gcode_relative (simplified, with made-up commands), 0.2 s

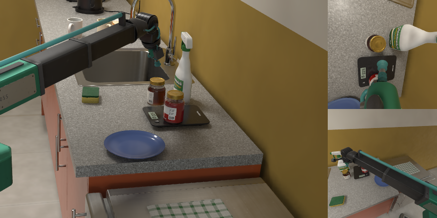R 147 941 175, 5 44 -90, 42 81 42, 40. Camera 1084 -751 831, -43 81 -40, 87 49 7

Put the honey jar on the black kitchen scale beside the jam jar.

G91 G1 X-12.3 Y9.6 Z-7.6 A-4.4 B0.4 C0.8 S40.0
